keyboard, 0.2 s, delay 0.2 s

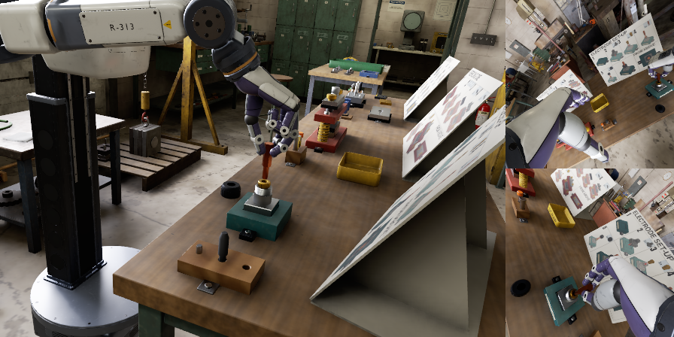R 45 198 619, 2 100 0, 97 -2 26, 5, tips 15 37 124, 24 59 125, 6 56 125, -10 42 56, -22 41 51. L 9 -77 927, 0 100 0, -94 0 35, 96, tips 15 12 123, 21 -106 124, 4 -106 125, -13 -107 122, -28 -104 102. Camera 1192, 4 36 93, 100 -10 0

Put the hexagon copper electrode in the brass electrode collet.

R> f5 w1 x5
